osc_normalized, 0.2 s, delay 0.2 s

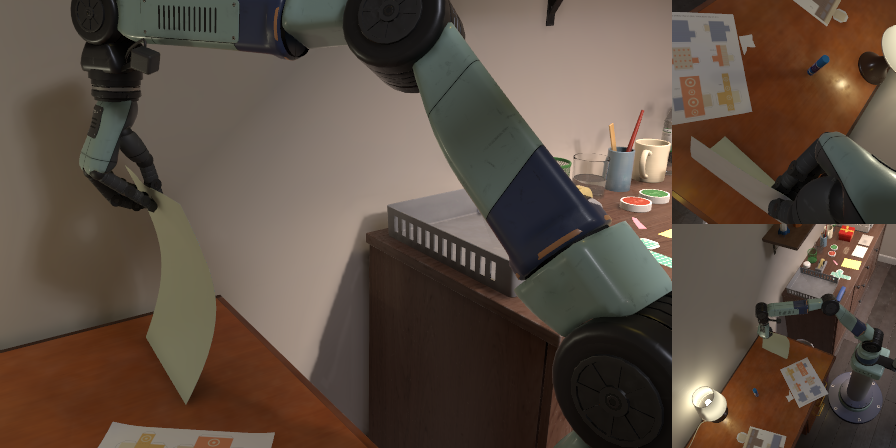R 608 229 1009, 4 -53 -85, -7 85 -53, 0, tips 15 37 125, 21 51 126, 4 50 126, -13 47 122, -28 49 109. Camera -248 457 1278, 81 -49 -34, -52 -85 -1

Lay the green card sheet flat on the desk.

[0.012, 0.055, -0.079, -0.154, 0.008, -0.045, 1.00, 0.000, 0.000, 0.000, 0.000, 0.000, 0.000, 0.000, 0.000, 0.000, 0.000, 0.000, 0.000, 0.000, 0.000, 0.000]
